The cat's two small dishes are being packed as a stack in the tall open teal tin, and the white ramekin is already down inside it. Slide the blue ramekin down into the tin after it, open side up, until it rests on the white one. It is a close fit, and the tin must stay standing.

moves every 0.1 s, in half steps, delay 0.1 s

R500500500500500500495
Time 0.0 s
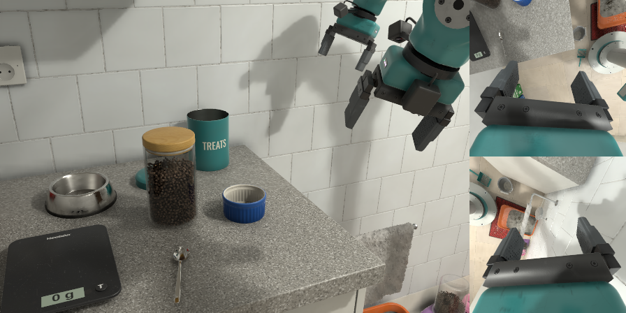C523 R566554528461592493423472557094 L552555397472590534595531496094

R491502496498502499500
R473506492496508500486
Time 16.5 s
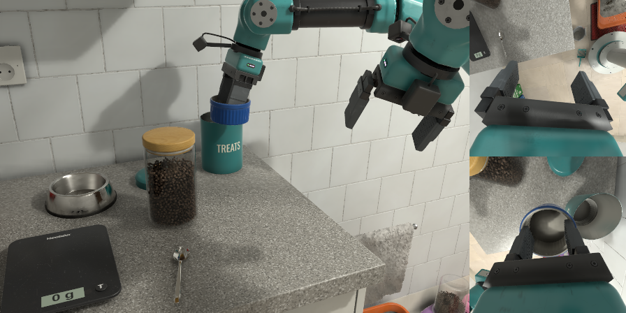C523 R497569488468594491471500596055 L552555397472590534595531496094

R491500576499512502500
R493500555499508502500
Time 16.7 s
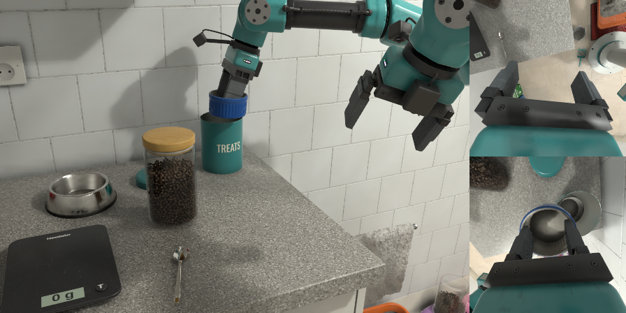C523 R496569496467594492476500597055 L552555397472590534595531496094

R495498535499506502500
R496500516
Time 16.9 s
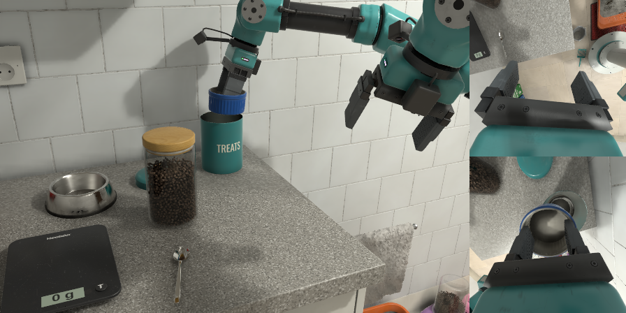C523 R495569505466594493481501598055 L552555397472590534595531496094

R499498508502502501500
hold
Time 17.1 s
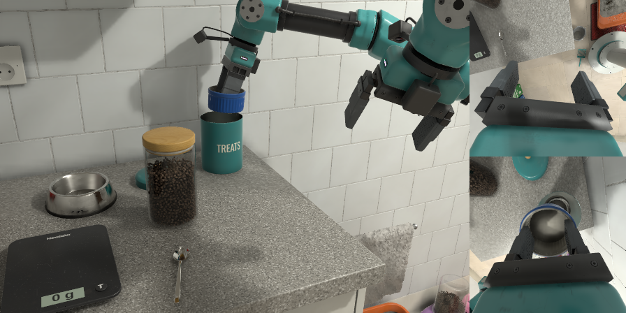C523 R494569507465593493482501598055 L552555397472590534595531496094

hold
hold
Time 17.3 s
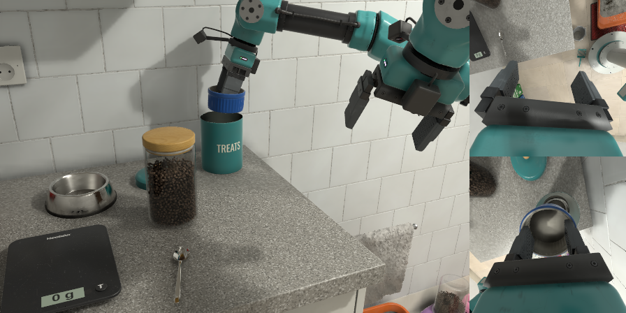C523 R494569508465593494483500598055 L552555397472590534595531496094

hold
hold
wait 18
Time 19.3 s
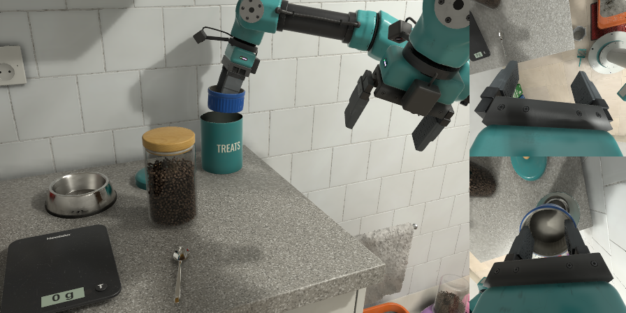C523 R494569507465593494483500598055 L552555397472590534595531496094

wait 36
R494500509498500506500
R489504517497500512500
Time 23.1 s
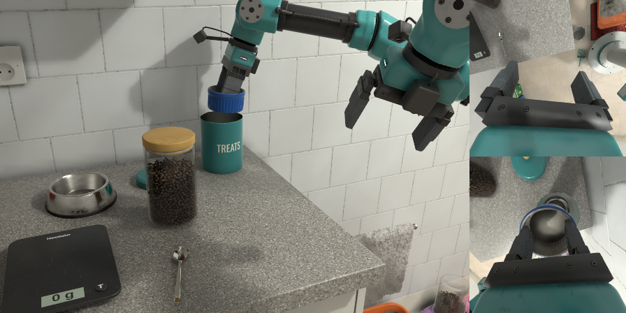C523 R494569507465593494482500598055 L552555397472590534595531496094

R487514523497500512500
R486520518
